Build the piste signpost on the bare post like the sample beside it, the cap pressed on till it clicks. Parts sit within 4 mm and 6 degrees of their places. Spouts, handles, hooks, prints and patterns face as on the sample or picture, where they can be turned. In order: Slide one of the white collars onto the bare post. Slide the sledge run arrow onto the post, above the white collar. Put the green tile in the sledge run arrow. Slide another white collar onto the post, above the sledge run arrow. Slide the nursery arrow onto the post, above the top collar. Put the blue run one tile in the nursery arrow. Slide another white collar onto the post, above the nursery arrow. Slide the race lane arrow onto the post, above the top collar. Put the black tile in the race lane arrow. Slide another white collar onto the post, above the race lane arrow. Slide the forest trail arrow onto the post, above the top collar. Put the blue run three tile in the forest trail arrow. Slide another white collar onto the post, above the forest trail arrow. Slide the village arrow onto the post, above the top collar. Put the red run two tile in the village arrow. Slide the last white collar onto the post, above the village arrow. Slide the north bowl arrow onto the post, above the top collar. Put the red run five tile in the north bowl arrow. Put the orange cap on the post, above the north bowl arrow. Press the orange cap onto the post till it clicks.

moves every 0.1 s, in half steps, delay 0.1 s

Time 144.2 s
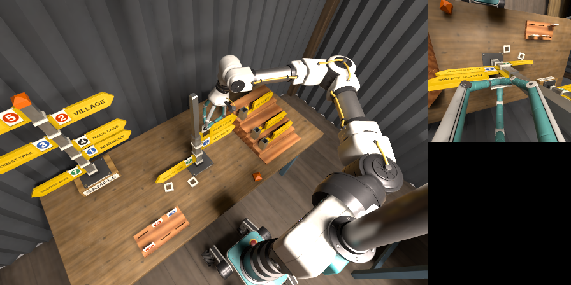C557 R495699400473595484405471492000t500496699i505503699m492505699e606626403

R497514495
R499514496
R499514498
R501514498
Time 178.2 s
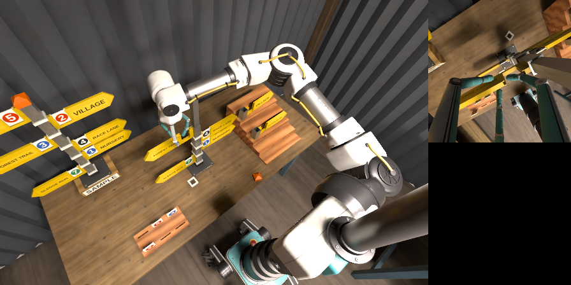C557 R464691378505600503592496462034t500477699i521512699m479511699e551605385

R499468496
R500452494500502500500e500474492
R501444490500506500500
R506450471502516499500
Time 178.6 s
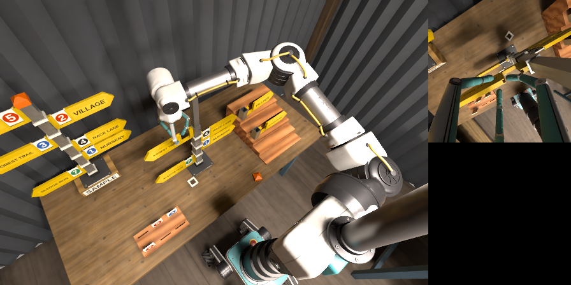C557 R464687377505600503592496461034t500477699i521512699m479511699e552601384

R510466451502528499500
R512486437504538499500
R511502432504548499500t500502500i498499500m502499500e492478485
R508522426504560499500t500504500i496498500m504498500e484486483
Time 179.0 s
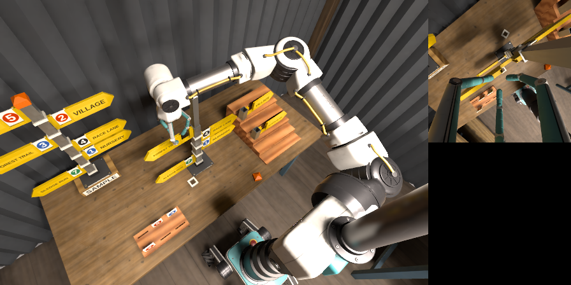C557 R466682371506600504585497448034t500477699i521512699m479511699e552597383

R505536423506570500500t500504500i496498500e481488480
R503550422506578500500t500500501i499500500m500501500e470492475
R498558425508584500500t500505499i493496498m506497498
R495566430508586502500t500502500i498499500m502499500
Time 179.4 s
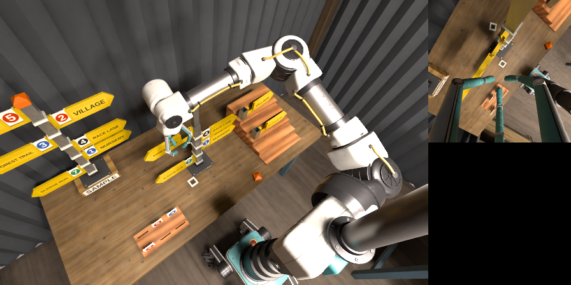C557 R467687360507600504561499421027t500480700i517510699m482510699e547595379

R492570433508586502500t500505499i495497499m506497499
R488576439508584502500t500509497i489494496m511494496e452514466
R485578444510584503500t500499500i501501501m499501501
R482578447510584503500
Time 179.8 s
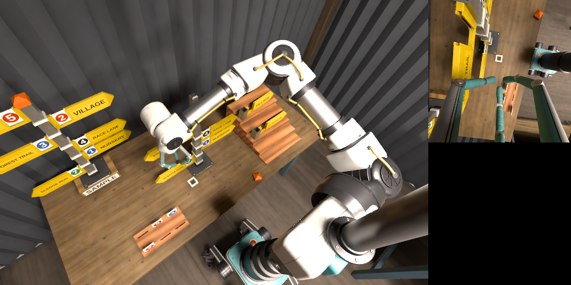C557 R466699350509600505519503402007t500489697i508505697m492505696e540596373

R479578448510586503500i508504503e447524458
R479580448510586503500e445526453
R477580448512586503500m499500500
R477578448511584505500e449546461
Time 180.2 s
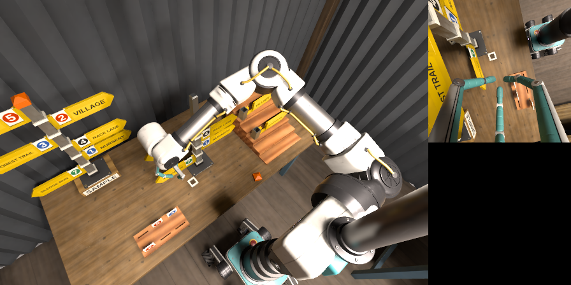C557 R463711342510599506474508404022t500483699i515509700m485509699e532600366

R478576446511584505500e454562471
R478576446511584505500e465586486
R478574444511584505500
R479574442511584505500e470612489
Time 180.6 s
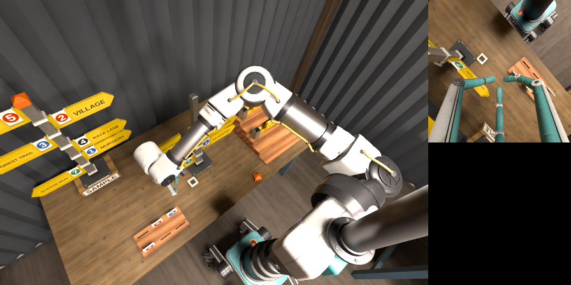C557 R459723334511599507434513426022t500483699i515509700m485509699e525611362

R481570441513582506500e475610487
R487564444511574505500e482612491
R489560451511566505500e484594483
R492558454509558507500e486584482
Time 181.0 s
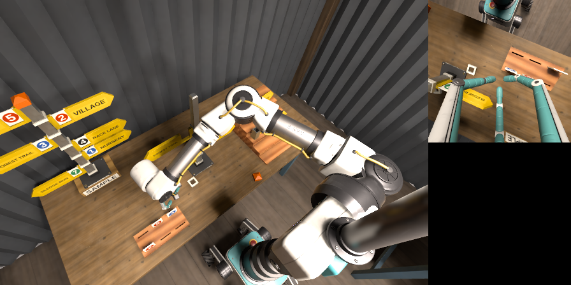C557 R456735326512599508409515460022t500483699i515509700m485509699e521627360

R494558457509550505500e489582478
R497552468505536504500e494572484
R498540479503522503500e497560489
R499524489e501538496
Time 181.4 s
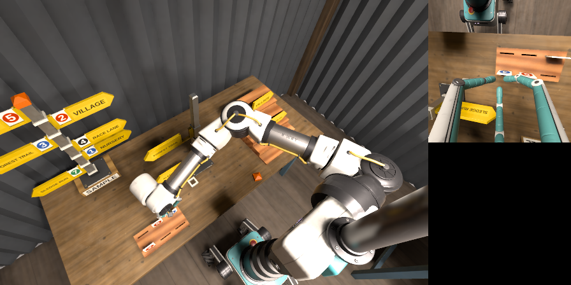C557 R455743320513599509402514486022t500483699i515509700m485509699e520638357

R500512494502504501500
hold
hold
hold
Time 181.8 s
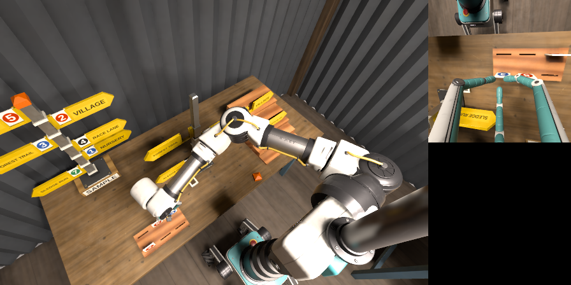C557 R455746319513599509402514489022t500483699i515509700m485509699e520641356

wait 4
R502498501
hold
hold
hold
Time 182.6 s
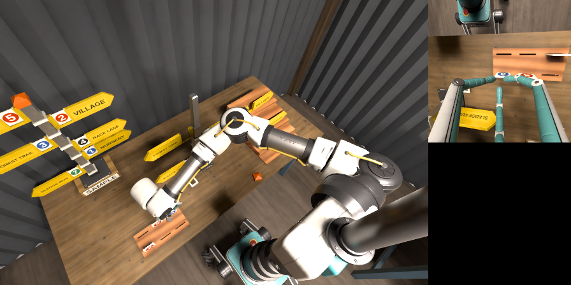C557 R455746319513599510402514489022t500483699i515509700m485509699e520641356

hold
R500514500
R500530500
R500550500e503548490
R500558500e508564492
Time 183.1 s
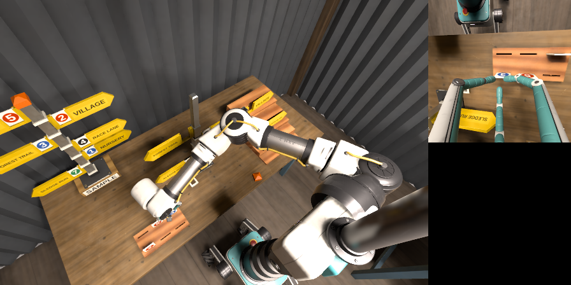C557 R455750320513599509402514489022t500483699i515509700m485509699e520644356

R502560501
R500558500t500502500i497499500m502499500
R500548500t500504500i496497500m504498500
R501538498i496497500m504498500e507540490
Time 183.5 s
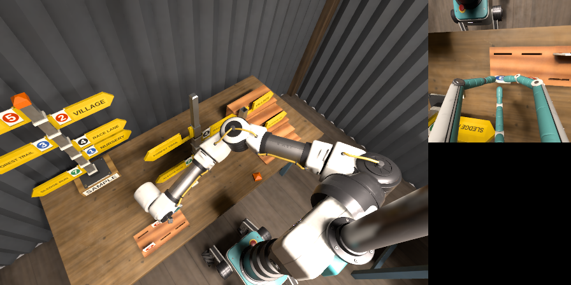C557 R455759320513599509402514489018t500484699i513508700m486508699e521652354

R501524498t500504500i496497500m504498500
R502512499t500504500i495498500m504498500
Rt500504500i495498500m504498500
Rt500504500i495498500m504498500
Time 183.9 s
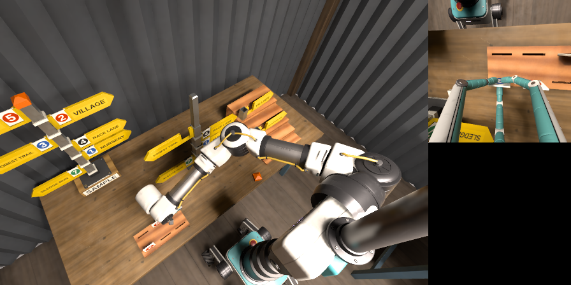C557 R455762320513599510402514489007t500490699i508504700m491505700e521656353

Rt500504501i499500500m501500500
Rt500504501
Rt500505500m500500499
Rt500503498i495497498m505497498
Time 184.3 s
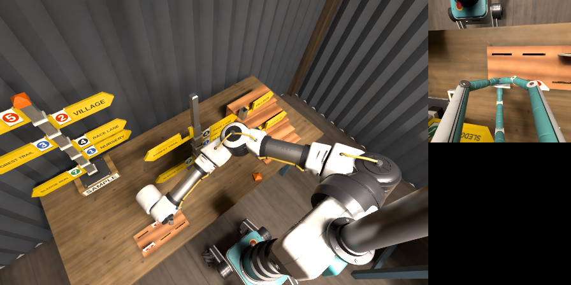C557 R455762320513599510402514489005t500494700i507504700m490506700e521656353

Rt500507497i489494496m511493496
Rt500510495i484491493m517489493
Rt500511495i484492493m517490493
Rt500511495i485492493
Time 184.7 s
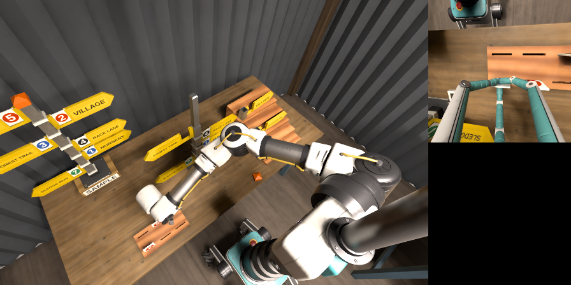C557 R455762320513599510402514489000t500495699i505502699m492505699e521656353

Rt500511496
hold
R501496498m516490493
R501482498
R501466498
R502444501
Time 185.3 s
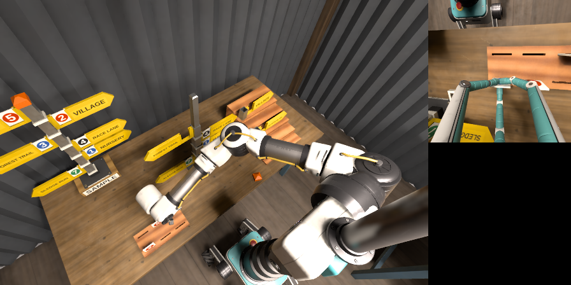C557 R455761320513599510402514489000t500495699i505502699m492505699e521655354

R503428505
R507406519501500498500
R511392534503500497500e511434541
R518380553e517424550
